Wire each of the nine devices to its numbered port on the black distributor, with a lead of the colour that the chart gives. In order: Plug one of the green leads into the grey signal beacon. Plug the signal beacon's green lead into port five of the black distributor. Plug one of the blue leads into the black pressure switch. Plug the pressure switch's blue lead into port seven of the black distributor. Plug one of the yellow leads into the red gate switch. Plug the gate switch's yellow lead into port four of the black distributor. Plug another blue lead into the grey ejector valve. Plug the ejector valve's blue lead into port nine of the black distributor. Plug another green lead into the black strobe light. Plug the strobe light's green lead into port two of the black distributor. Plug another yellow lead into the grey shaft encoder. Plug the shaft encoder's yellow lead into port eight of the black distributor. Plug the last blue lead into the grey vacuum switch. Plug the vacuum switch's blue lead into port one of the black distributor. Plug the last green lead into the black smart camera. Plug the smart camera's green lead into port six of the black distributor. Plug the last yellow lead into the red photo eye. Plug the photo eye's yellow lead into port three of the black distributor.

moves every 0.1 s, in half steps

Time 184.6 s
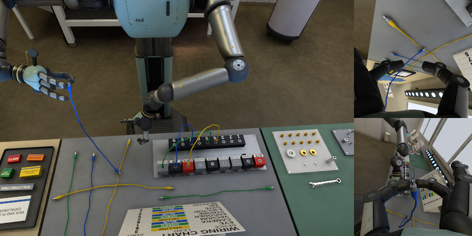C556 R422641381599516494502456410006t500487627i523578645m500511629r477578645e337615468 L464727378459587471558500418032t500526629i523398630m500476630r477397629e567643408

R573472448507494507500
R575472446507494507500
R574472444506494507500e526456405 L500500498
R573472447505494505500 L492514481500494502500
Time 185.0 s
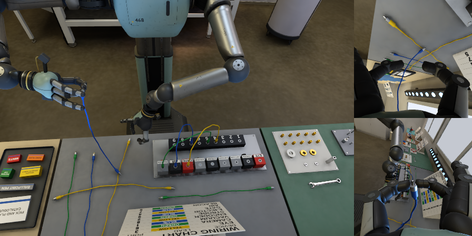C556 R437636368598521501509461408006t500487627i523578645m500511629r477578645e341607447 L464727378459587471558500418032t500526629i523398630m500476630r477397629e566643408

R571472449505494505500 L482528463500490502500
R571474449507492505500 L478534453498488502500
R566472452505494505500 L476532454498488502500
R547474468503496504500 L478534453498488500500e453514497
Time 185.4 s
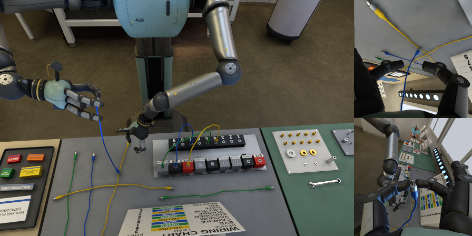C556 R452630357596525508516466407006t500487627i523578645m500511629r477578645e350600429 L460735368461586468564501423032t500526629i523398630m500476630r477397629e559648408

R524476487 L478534453498490500500e448512496
R508484500 L476534454498488502500e447516500
L477534458498488502500
L480534459498488500500
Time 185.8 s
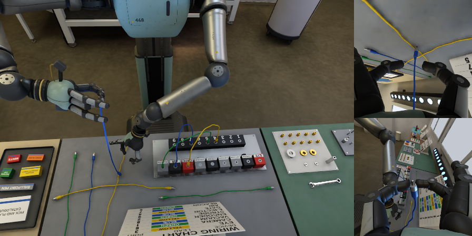C556 R455627355596525509517466407006t500487627i523578645m500511629r477578645e352599426 L454743357463586464571501429032t500526629i523398630m500476630r477397629e548651408

R502498502500500502500 L482536463498488500500
R504498501 L484538471496488503500
L486534480496490503500
L492520491
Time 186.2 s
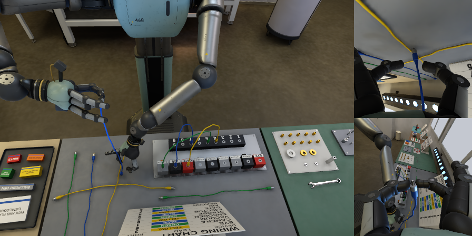C556 R455627354596526509517467407006t500487627i523578645m500511629r477578645e352599426 L450751350466585460576500435032t500526629i523398630m500476630r477397629e537655410

hold
hold
hold
L502500502
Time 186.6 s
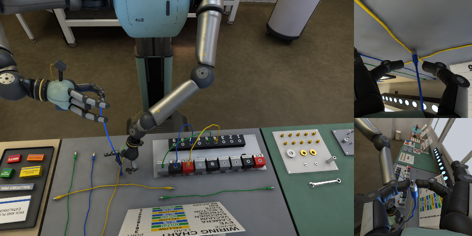C556 R455627355596526509517467407006t500487627i523578645m500511629r477578645e352599426 L450752350466585459577500436032t500526629i523398630m500476630r477397629e536656411

hold
hold
R502498502
hold
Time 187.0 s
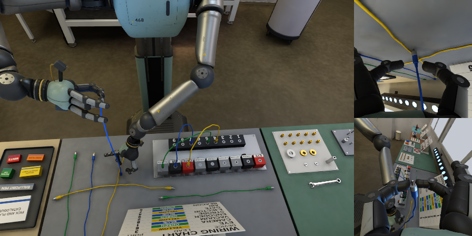C556 R455627354596526509517467407006t500487627i523578645m500511629r477578645e352599426 L450752350466585459577500436032t500526629i523398630m500476630r477397629e536656411

R505498503
hold
hold
hold
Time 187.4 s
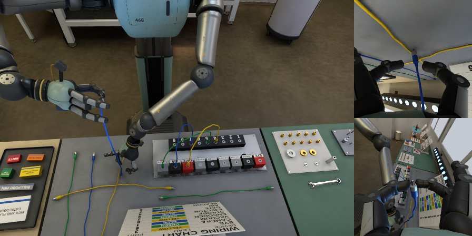C556 R455627354596526509517467407006t500487627i523578645m500511629r477578645e352599426 L450752350466585459577500436032t500526629i523398630m500476630r477397629e536656411

L498512488508492509500
L493526475514488520500
L487528474513488522500
L485520478510488518500
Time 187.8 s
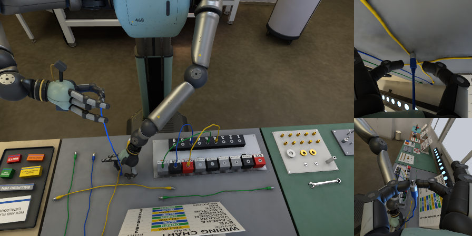C556 R455627354596526509517467407006t500487627i523578645m500511629r477578645e352599426 L447757344458583463581515443032t500526629i523398630m500476630r477397629e530659413

L490508490506494511500
hold
hold
L505498503t500497500i500499499m500502500
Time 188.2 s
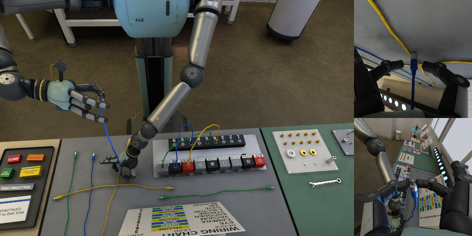C556 R455627354596526509517467407006t500487627i523578645m500511629r477578645e352599426 L446758344456583464581519444032t500526629i523398630m500476630r477397629e526659415

Lt500494500m500505500
hold
Lm500505500
Lt500497500m500505500
